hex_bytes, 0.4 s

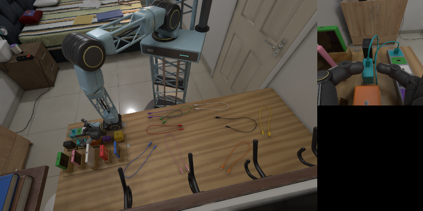R -543 910 406, -88 43 -17, -15 10 98, 25, tips 0 -25 157, 30 125 157, 0 23 160, -30 125 157. Camera 1016, -3 81 58, 100 4 0

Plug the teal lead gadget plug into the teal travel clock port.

9E87C161A8018007FFD35800800800800800800800800800800800800
